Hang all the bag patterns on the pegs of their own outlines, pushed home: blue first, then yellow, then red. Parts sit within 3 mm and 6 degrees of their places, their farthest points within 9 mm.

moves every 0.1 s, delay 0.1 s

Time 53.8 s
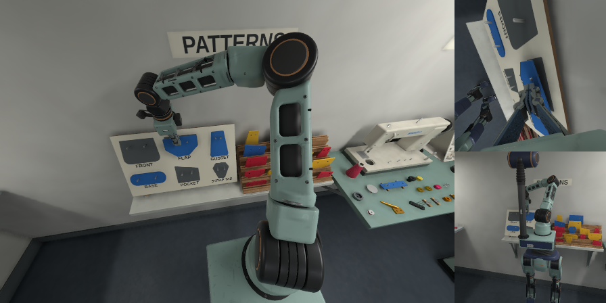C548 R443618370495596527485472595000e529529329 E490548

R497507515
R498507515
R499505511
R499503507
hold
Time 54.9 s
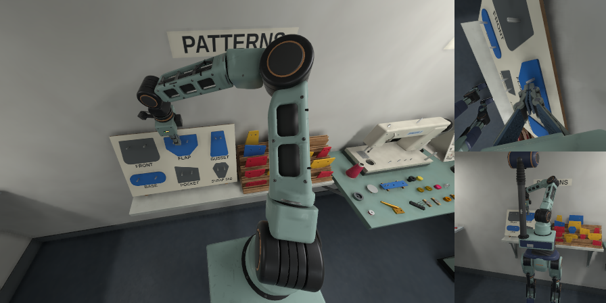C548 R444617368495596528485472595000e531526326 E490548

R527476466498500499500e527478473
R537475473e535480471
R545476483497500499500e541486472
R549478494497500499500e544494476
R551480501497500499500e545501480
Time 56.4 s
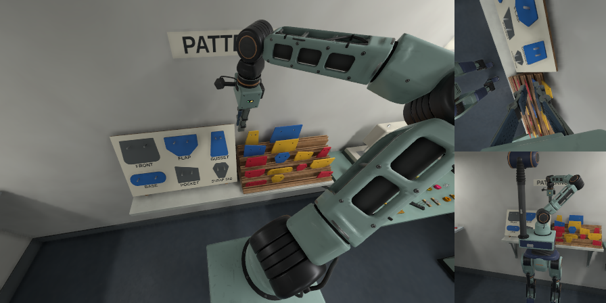C548 R518589369495598519484480597019e587530296 E490548

R549495522
R549496522499500499500
R550498523e510512503
R549500523499500499500e509514506
R548503524498500499500e506513508
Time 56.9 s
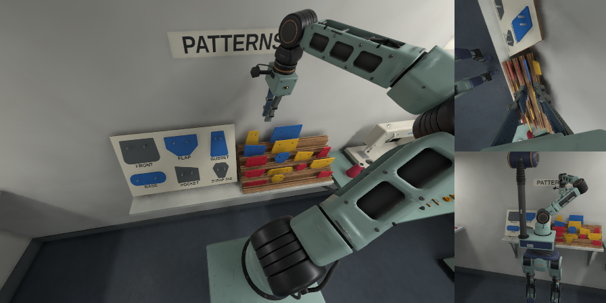C548 R545587381496599516484483597019e594537296 E490548

R547506524e504512510
R546512525499500499500e504514512
R544518525499500499500e503516515
R538527524499500499500e503518515
R530533521499500499500e504520514
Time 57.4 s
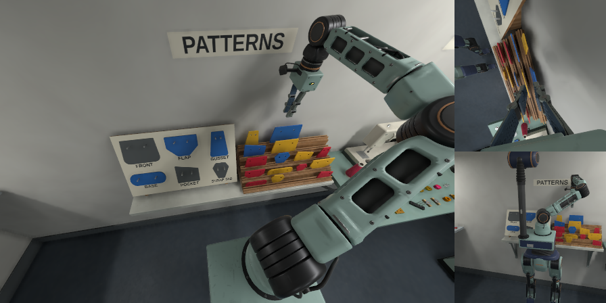C548 R571594394496599512484487598019e596546303 E490548

R519534516e505518510
R509532510e505514506
R503523506e504510502
R500514503e503506501
R499508501e502503500
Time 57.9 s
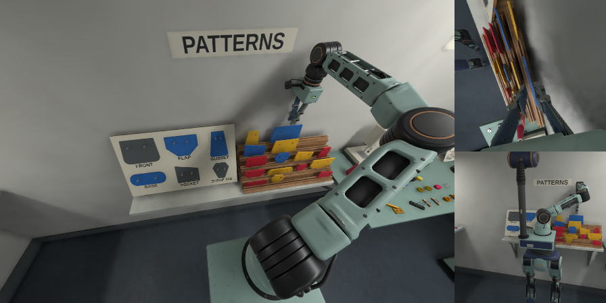C548 R578610400497599512483488598019e598553307 E490548

R500505500e501502500
hold
hold
hold
R500500501
R502500501 B499501500
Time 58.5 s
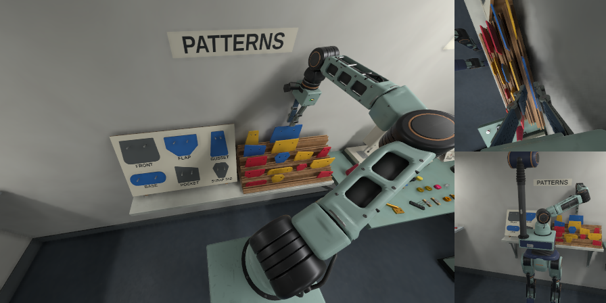C548 R578611401497599512484488598019e598554307 E490548

R503500502 B498503500
R505500503 B498506500
R506500505 B497507500
R507500506 B496508500
R509500506 B495510500
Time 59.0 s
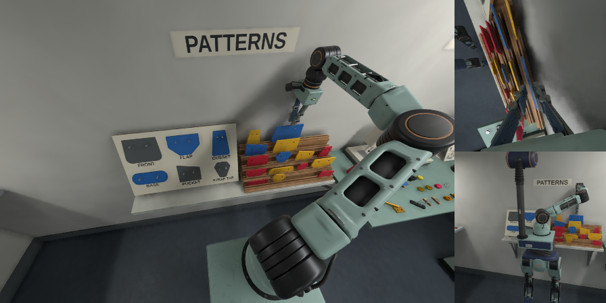C548 R581611403497599512484488598019e597555308 E490548

R509500506 B495511500
R510500507 B495512500
R512500508 B494513499
R513500509 B493514499
R512500509 B493514500
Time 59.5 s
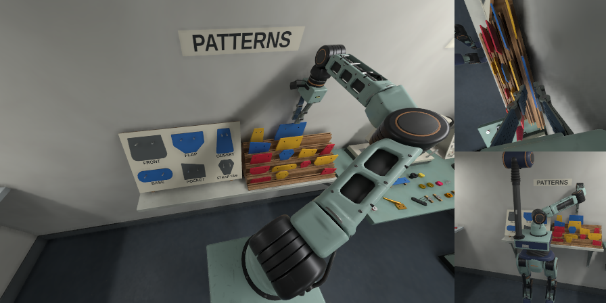C548 R587611407497599512484488598019e596556312 E490548

R512500509 B494514500
R513500510e496506510 B494515500
R513500509e496507510 B493515500
R513500508 B493514500
R512500508 B494513500
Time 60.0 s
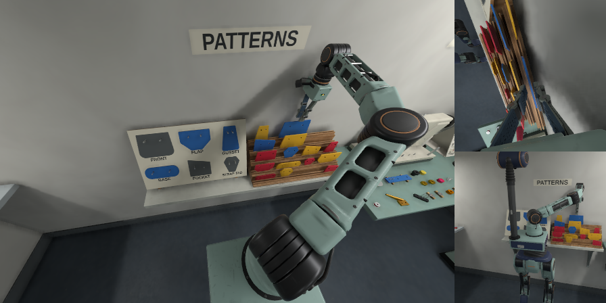C548 R594611412497599512483488598019e593559317 E490548

R512500508 B495512500
R510500508 B495512500
R509500506 B495510500
R508500506 B495509499
R507500505 B496508499
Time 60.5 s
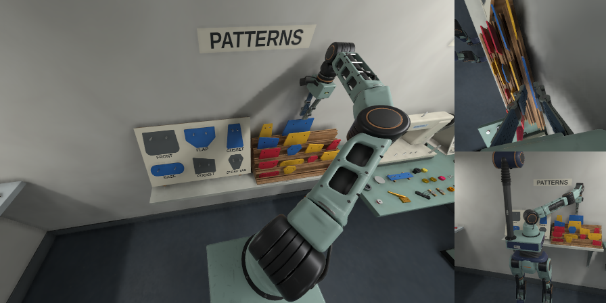C548 R600611415497599512484488598019e589560322 E490548

R505500504 B497506500
R503500503 B498504500
R503500502
hold
hold
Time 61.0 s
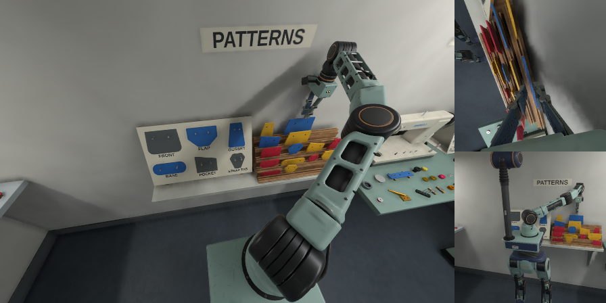C548 R602611417497599512484488598019e588561324 E490548

hold
R499505502
R498510504499500500500
R498514504
R498516503
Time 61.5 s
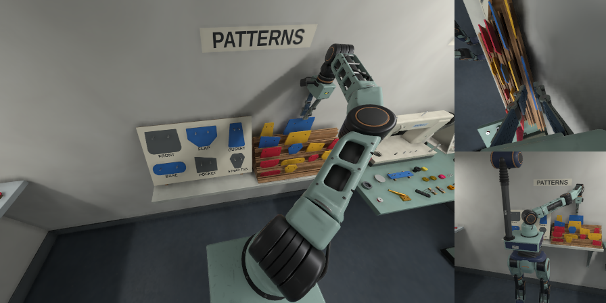C548 R601615418497599511483489598019e587563325 E490548

R500514501
R500511501
R500507501
hold
R500501500
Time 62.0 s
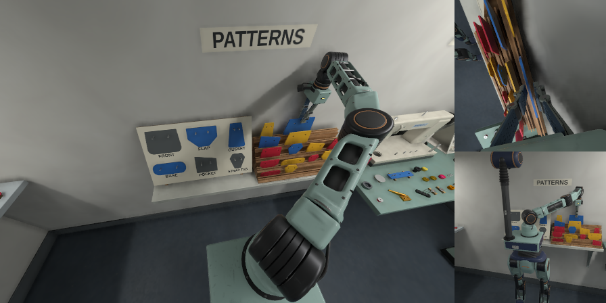C548 R601620418497599511484489598019e588565325 E490548

R500500500500500500488
hold
hold
hold
hold
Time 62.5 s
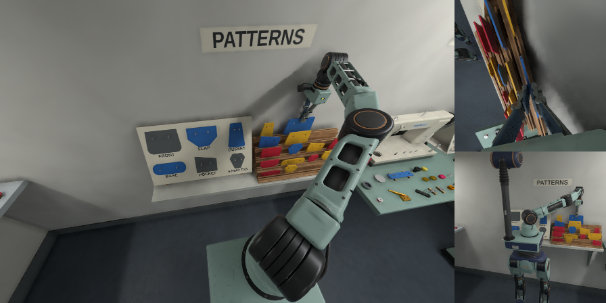C548 R601620418497599511484489598006e588565325 E490548

hold
R500493501501500500497
R499484500
R497472498
R492464494
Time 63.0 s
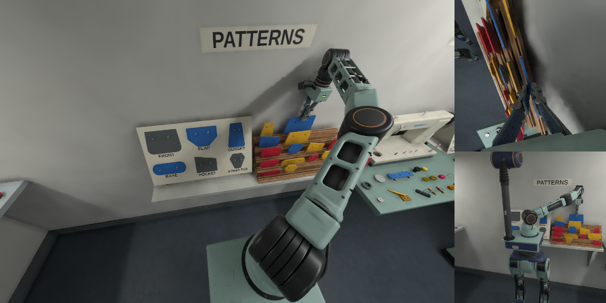C548 R600614418497599511484489598004e586561325 E490548

R484461486500500500500e502480488
R475461480499500500500e505479483
R465467477e507477479
R458474475499500500500e507478479
R454481475498500500500e504482482
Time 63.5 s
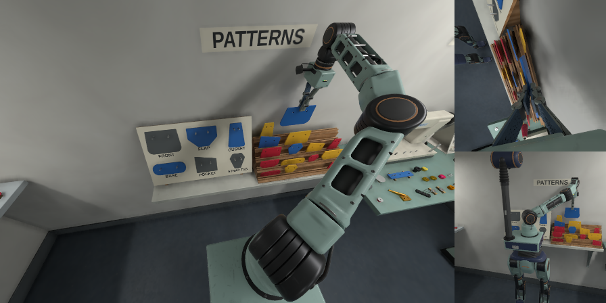C548 R585596408498599510484489598004e589550316 E490548

R452486476498500500500e501484486
R451490477498500500500e498485490
R450492478e497487492
R450494478498500501500
R450496478
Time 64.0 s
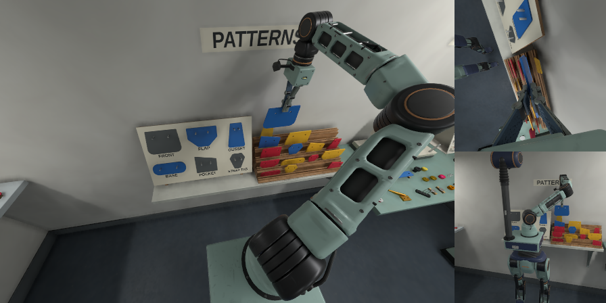C548 R558590395499600508484492598004e588541309 E490548

R448497479e492489499
R448498479498500501500e490491502
R449499480e488491504
R449500480e487491505
R448500480499500500500e484491507
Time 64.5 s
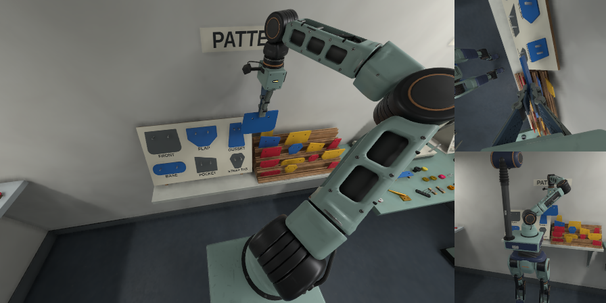C548 R530589383498600506484494598004e582535310 E490548

R449501481499500500500e481491509
R449502482e480491510
R449502482499500501500e478492512
R448503482498500501500e476493513
R448504482e473494514
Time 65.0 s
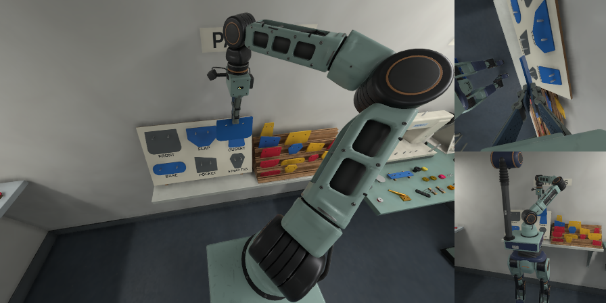C548 R501590373499600504484496599004e570530315 E490548

R448505484e471495515
R448505485499500500500e469496515
R448506485e466497515
R448506486499500501500e465500515
R448507487499500501500e463502515
